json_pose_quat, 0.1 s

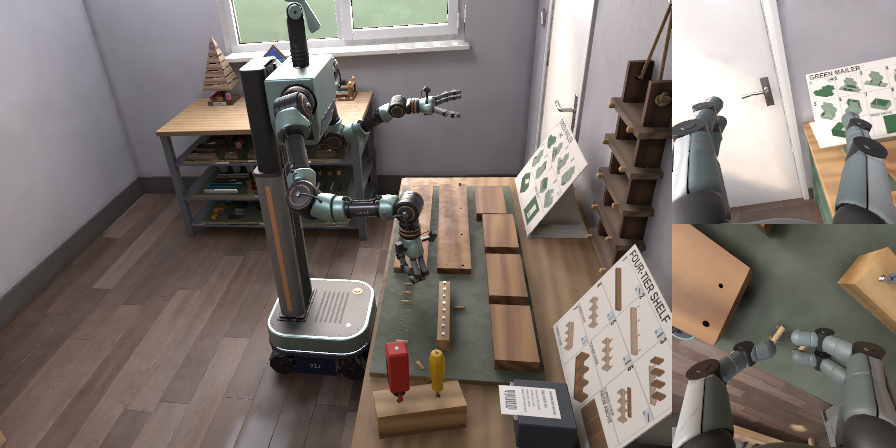R 463 -554 850, 0 1 -100, 61 -79 -1, 15, tips 0 -16 129, 12 15 131, -12 16 130. L 588 268 1088, 100 -3 1, -2 -97 -24, 126, tips 0 75 145, 12 -74 147, -12 -74 147. Base. Camera 579 -1799 1784, -22 83 -51, 98 19 -10
{"right": {"position": [0.463, -0.554, 0.850], "rotation": [0.004, -0.947, -0.322, -0.001], "gripper": 0.015, "thumb": [0.000, -0.016, 0.129], "index": [0.012, 0.015, 0.131], "middle": [-0.012, 0.016, 0.130]}, "left": {"position": [0.588, 0.268, 1.088], "rotation": [0.077, -0.696, 0.094, -0.707], "gripper": 0.126, "thumb": [0.000, 0.075, 0.145], "index": [0.012, -0.074, 0.147], "middle": [-0.012, -0.074, 0.147]}, "base": [0.000, 0.000, 0.000]}

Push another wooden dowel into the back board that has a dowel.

{"right": {"position": [0.464, -0.554, 0.845], "rotation": [0.002, -0.946, -0.323, -0.001], "thumb": [0.000, -0.017, 0.129]}}
